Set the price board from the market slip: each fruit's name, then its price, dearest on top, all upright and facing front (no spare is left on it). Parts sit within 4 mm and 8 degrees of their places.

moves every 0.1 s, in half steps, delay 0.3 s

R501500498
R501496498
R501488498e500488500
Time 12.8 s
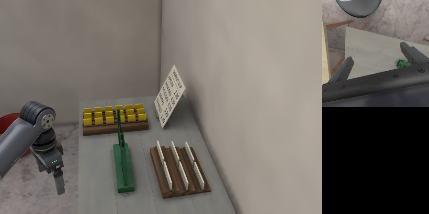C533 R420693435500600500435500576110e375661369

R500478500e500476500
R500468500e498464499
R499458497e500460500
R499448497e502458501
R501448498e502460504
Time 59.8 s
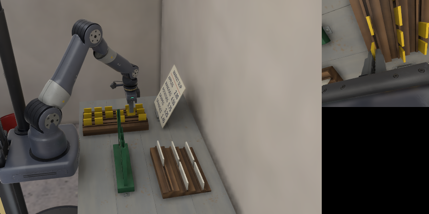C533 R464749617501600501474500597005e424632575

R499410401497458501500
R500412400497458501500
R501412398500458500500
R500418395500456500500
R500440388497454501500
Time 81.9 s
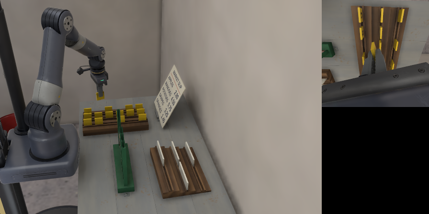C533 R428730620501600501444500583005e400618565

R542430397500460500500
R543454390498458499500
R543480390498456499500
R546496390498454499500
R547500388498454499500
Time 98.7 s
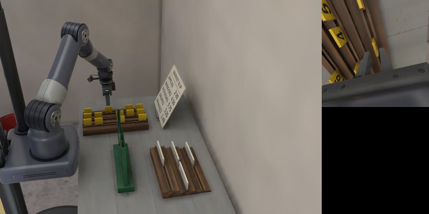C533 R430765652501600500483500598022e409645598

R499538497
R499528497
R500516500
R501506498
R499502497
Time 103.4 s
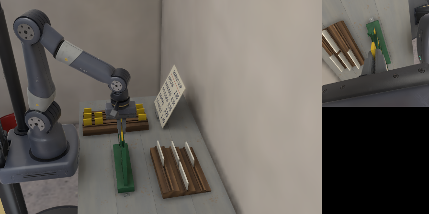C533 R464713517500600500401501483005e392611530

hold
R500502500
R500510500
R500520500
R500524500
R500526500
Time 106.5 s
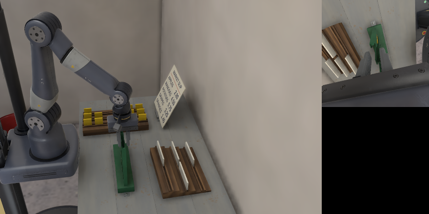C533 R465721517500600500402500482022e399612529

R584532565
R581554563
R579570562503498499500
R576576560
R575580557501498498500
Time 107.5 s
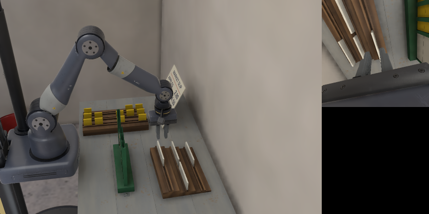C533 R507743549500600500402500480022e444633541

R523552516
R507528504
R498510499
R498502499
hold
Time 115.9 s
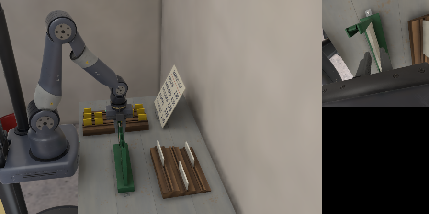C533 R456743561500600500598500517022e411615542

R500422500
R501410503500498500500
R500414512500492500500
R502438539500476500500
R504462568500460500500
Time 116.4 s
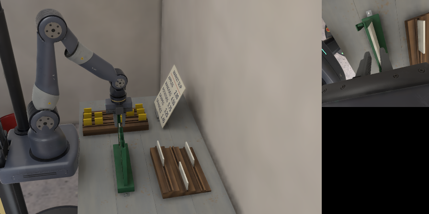C533 R456729561500600500598500518022e398612537

R507488593500448500500
R507506605500440500500
R506530609500436500500
R506552606500438500500
R505570604502440501500
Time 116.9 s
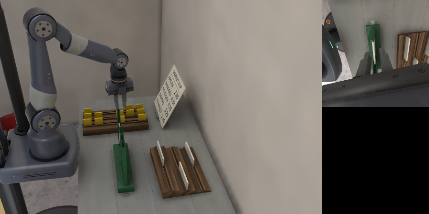C533 R457718581501600500584500554022e399612541

R505578599502442501500
R506582597502442501500
R506582595503444499500
R505582596503444499500
R506580595501444498500
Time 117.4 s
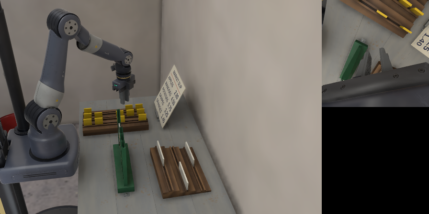C533 R459736609500600499542501591022e415622563

R507580593501444498500
R505576587502448501500
R504554563502462501500
R503530534503478499500
R502512513
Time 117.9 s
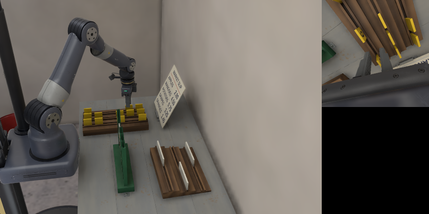C533 R460756633501600499496501600022e424640586

hold
hold
R499498497500500500500
hold
R498502499
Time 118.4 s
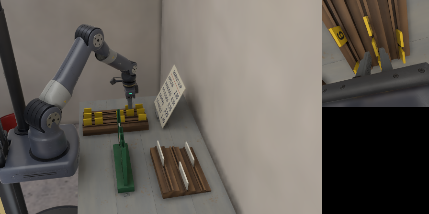C533 R461762640500600500482500598022e425644590

R498514499
R498528499
R499536497
R499536497
R499528497
R498516499
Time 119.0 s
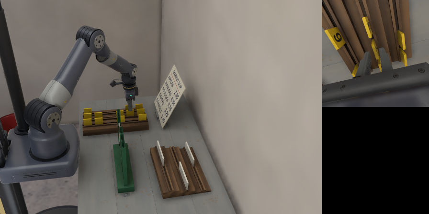C533 R461767640500600500482500598022e427648592

R500506500
hold
hold
R498498496500500500478
hold
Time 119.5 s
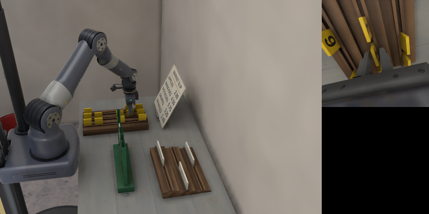C533 R461772640500600500482500598022e428651594

hold
hold
hold
hold
hold
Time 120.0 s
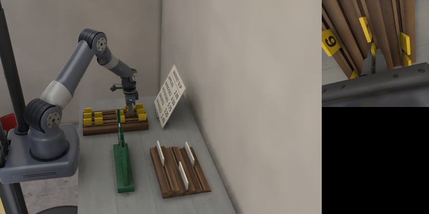C533 R461772640500600500482500598005e428650594

hold
R501488498
R501474498
R500446496
R499420490500496500500
R497404466500486500500
R499402441500474500500
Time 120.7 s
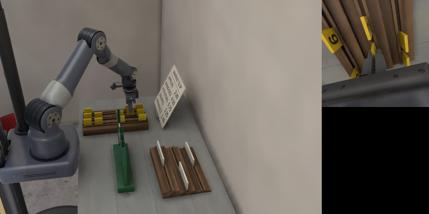C533 R461766640500600500482500598005e426647591

R499404420500466500500
R498410410500460500500
R499412406500458500500
R499412401497458501500
R499412401497458501500
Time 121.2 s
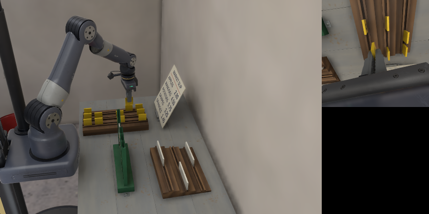C533 R461741624501600501458499591005e419628573

R499416401498456499500
R499422397500454500500
R501436391499452502500
R501460386497450501500
R499484385498450499500
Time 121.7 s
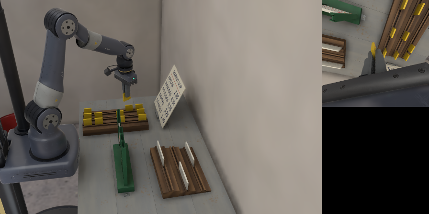C533 R460718597501600501426500567005e406615550

R498496387498450499500
R499500385498448499500
R502500384498448499500
R502500384497450501500
R501500391497452501500
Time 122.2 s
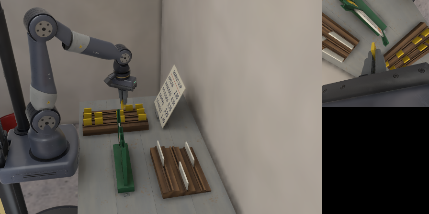C533 R460713564501600501402500521005e394611536

R501500398498456499500
R500502430498470499500
R502500459498482499500
R501500482
hold
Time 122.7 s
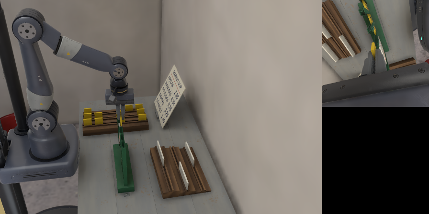C533 R460713541501600501401501486005e388611532

hold
hold
hold
R501510498
R501522498
R498526499
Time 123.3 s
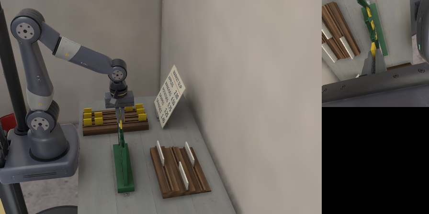C533 R460713539501600500401501483005e388611532

R500524500500498500500
R500530500
R501540498
R498556499
R498572499
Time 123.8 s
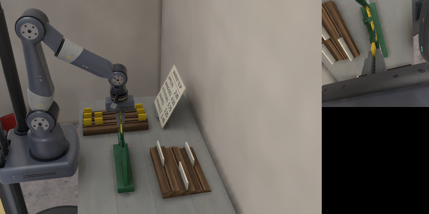C533 R460721538501600500402501482005e393611532

R498582499
R498580499
R498556499
R498528499500500500517
R498508499
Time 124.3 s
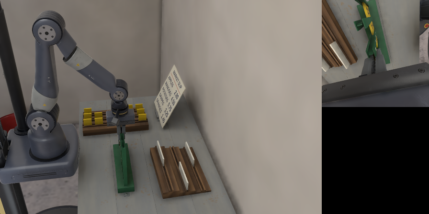C533 R460741538500600500402500482005e408614534

hold
hold
hold
hold
R501490498
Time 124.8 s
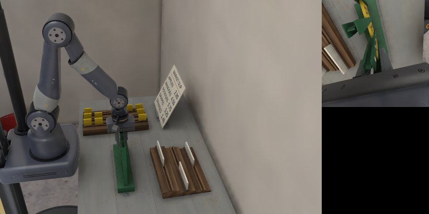C533 R460743538501600500402501482022e412615534

R500474500
R500444500
R500416500
R495406504
R492414514500502500500
R480442541499512502500
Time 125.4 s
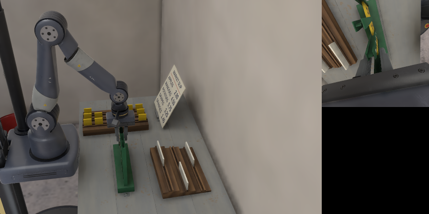C533 R460729539501600500402501482022e401612533

R465468573499524502500
R454488591500540500500
R449500600502556501500
R448512604502566501500
R448524604502568501500
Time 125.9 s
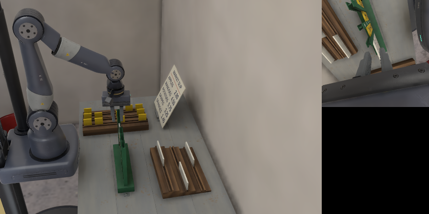C533 R452717555501600499400501506022e387611532

R448548602503568499500
R451570597503564499500
R453582593502562501500
R452588595502562501500
R453586593502560501500
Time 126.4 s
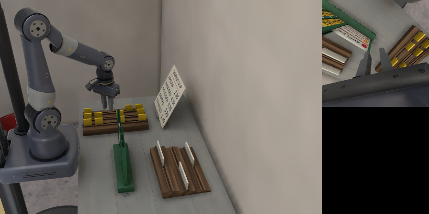C533 R438729583501600499422501562022e393611539

R453588593502562501500
R454588591503560499500
R456582584503556499500
R467560562503542499500
R481536535502526501500
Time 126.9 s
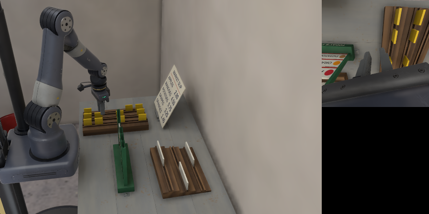C533 R426752608501600499466501594022e404620567

R492514514
hold
R498500499503500499500
hold
hold
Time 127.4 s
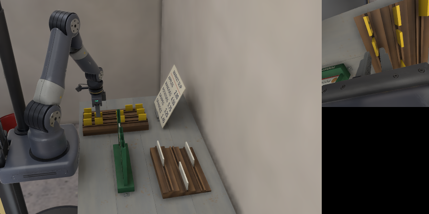C533 R423758615500600500482500598022e405626578

R501516498
R499532497
R499540497
R499536497
R501528498
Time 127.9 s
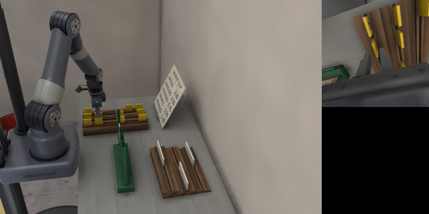C533 R422763615501600500482500598022e406628581

R501518498
hold
hold
R498498499500500500478
hold
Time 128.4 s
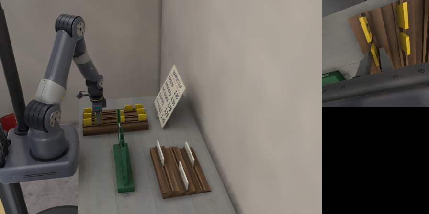C533 R423769615501600500482500598022e409632585

hold
hold
hold
hold
hold
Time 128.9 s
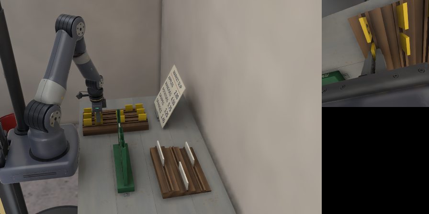C533 R422769615501600500482500598005e409632585

hold
R501488498
R502472497
R501442494500498500500
R503416488500494500500
R515400464500484500500
R527400439500470500500
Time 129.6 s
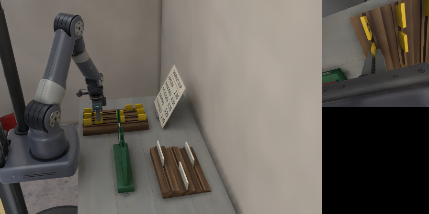C533 R423759615501600500481500598005e407628580

R537400420500460500500
R539408412497456501500
R540410410497454501500
R542410408498452499500
R545412403498450499500
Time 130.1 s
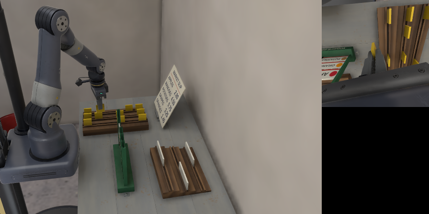C533 R430735598500600501454499589005e398614551

R546420401498450499500
R548446398498448499500
R550470390498444499500
R551488388497444501500
R551498388497444501500
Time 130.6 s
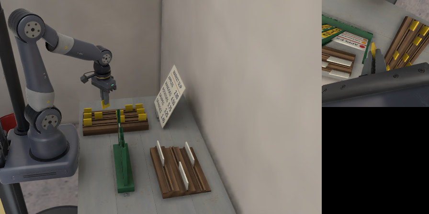C533 R443714570501600501416500555005e384611530

R552502391498444499500
R552502391498444499500
R550500395497446498500
R546500401497450498500
R533502426498464499500
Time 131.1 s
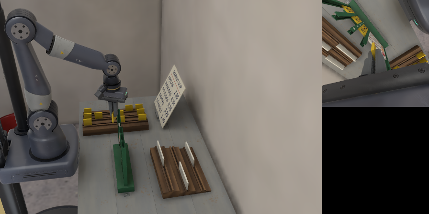C533 R456713541500600501400500506005e384611531

R519502460498480499500
R510502483498490499500
hold
R501500498
hold
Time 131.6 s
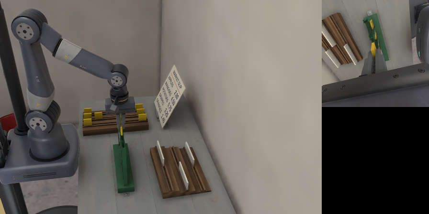C533 R462713527501600500402501482005e390611531

R500502500
R500510500
R498520499
R499524497
R501526498
R500532500
R500540500
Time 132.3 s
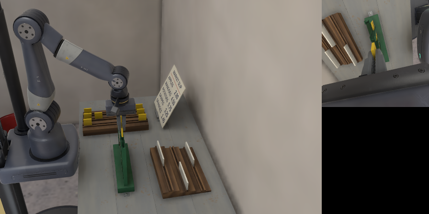C533 R462717527501600500402501482005e392611531

R498556499
R498570499
R498578499
R498578499
R498558499
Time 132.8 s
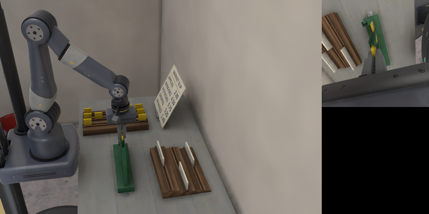C533 R462728527501600500402501482005e402612531

R498528499500500500517
R498508499
hold
hold
hold
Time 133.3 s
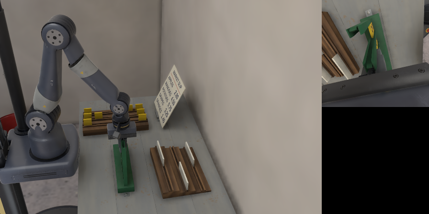C533 R462743527500600500402500482010e414615530

hold
hold
R500490500
R500476500
R500446500
R500420500
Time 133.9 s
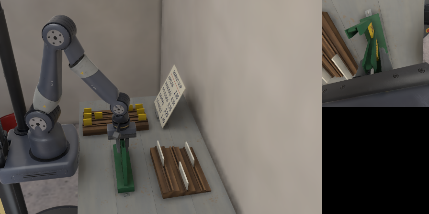C533 R462742527500600500402500482022e413615530

R499408502500502500500
R499412513500504500500
R498436541500514500500
R498464573500526500500
R498486597502534501500
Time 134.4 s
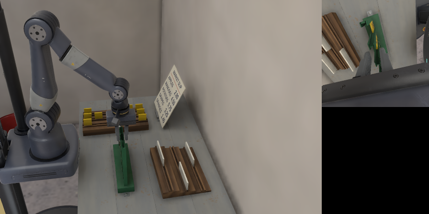C533 R462722528501600500401501484022e396611531

R496496610502538501500
R495502612502538501500
R494502614502540501500
R496502615502540501500
R496502615500540500500
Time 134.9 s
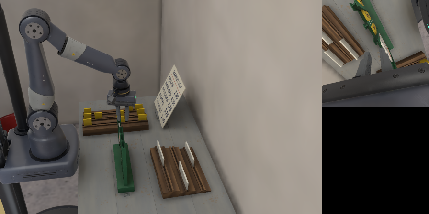C533 R461717554501600500401501514022e394611534

R496502615501540498500
R495502612503540499500
R494508614503540499500
R495520612502540501500
R496544610502540501500
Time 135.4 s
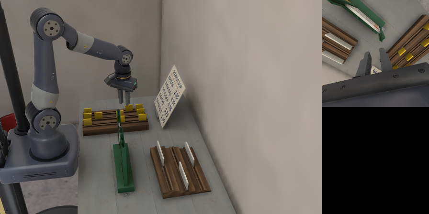C533 R460717588501600499415501553022e402613544

R498566608503538499500
R498580604503536499500
R497584601503536499500
R496586600502536501500
R497584598502534501500
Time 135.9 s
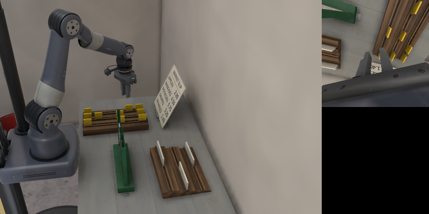C533 R459730614501600500436501577022e413621564

R498584597503534499500
R498584597503534499500
R497582594501534498500
R497578590501532498500
R497556563503524499500
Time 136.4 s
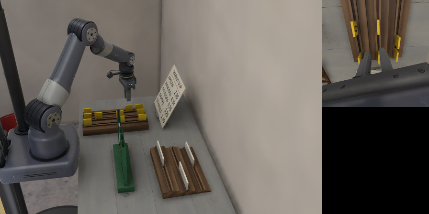C533 R458755645500600500467500595022e422640588

R499534537503514499500
R502512513
R501504503
hold
hold
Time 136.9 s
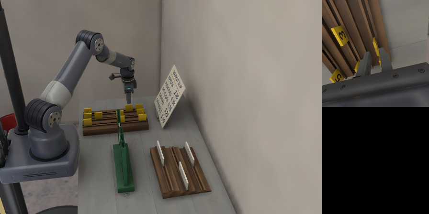C533 R458765657501600500482500598022e424654599

R499514497
R499530497
R499540497
R499538497
R499528497
R498516499
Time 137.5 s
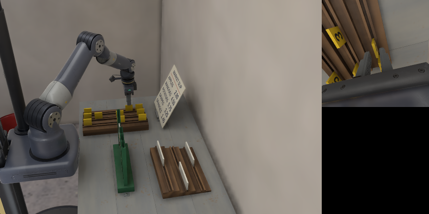C533 R458771657501600500482500598022e425658601

hold
hold
R499498497500500500478
R499498497
hold
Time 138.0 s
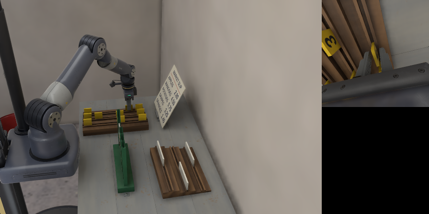C533 R458775657501600500482500598022e425661602

hold
hold
hold
hold
hold
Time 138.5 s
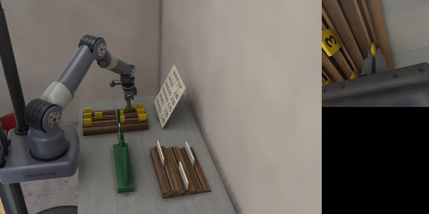C533 R458775657501600500482500598005e425661602

R500488500
R499472497
R499444495
R500418488500498500500
R502400466500490500500
R502398438500480500500
R504402416500474500500
R503410406499472502500
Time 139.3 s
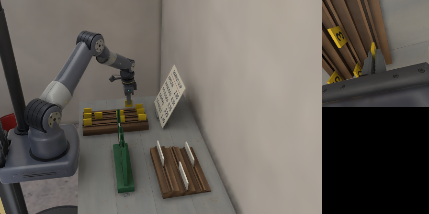C533 R458762655501600501480500598005e423649596

R503410402497470501500
R503410402497468501500
R503410402500468500500
R504410400500468500500
R505416395497468501500
